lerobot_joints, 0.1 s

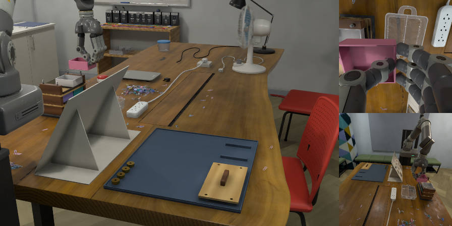R joints -25 43 -29 78 -3 76 64, 698 55 236, 0 -5 -100, -1 -100 5, 0, tips 0 -12 176, 30 8 178, 0 9 178, -30 10 177. Torso joints 752. Base. Camera -765 -787 609, 89 30 -35, 32 -95 0
{"j1.pos": -24.5, "j2.pos": 42.7, "j3.pos": -29.0, "j4.pos": 78.3, "j5.pos": -3.4, "j6.pos": 75.9, "j7.pos": 63.8, "grip.pos": 0, "thumb_x.pos": 0.0, "thumb_y.pos": -11.7, "thumb_z.pos": 175.6, "index_x.pos": 30.3, "index_y.pos": 8.0, "index_z.pos": 178.1, "middle_x.pos": 0.0, "middle_y.pos": 8.9, "middle_z.pos": 178.1, "ring_x.pos": -30.3, "ring_y.pos": 9.9, "ring_z.pos": 177.4, "t1.pos": 751.6, "forward.pos": 0.0, "left.pos": 0.0, "turn_left.pos": 0.0}

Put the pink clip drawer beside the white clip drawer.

{"j1.pos": -28.8, "j2.pos": 43.3, "j3.pos": -28.6, "j4.pos": 78.5, "j5.pos": -2.8, "j6.pos": 75.1, "j7.pos": 68.4, "grip.pos": 0, "thumb_x.pos": 0.0, "thumb_y.pos": 7.0, "thumb_z.pos": 166.0, "index_x.pos": 30.3, "index_y.pos": -1.2, "index_z.pos": 174.1, "middle_x.pos": 0.0, "middle_y.pos": -1.1, "middle_z.pos": 173.6, "ring_x.pos": -30.3, "ring_y.pos": 1.8, "ring_z.pos": 173.1, "t1.pos": 751.7, "forward.pos": 0.0, "left.pos": 0.0, "turn_left.pos": 0.0}
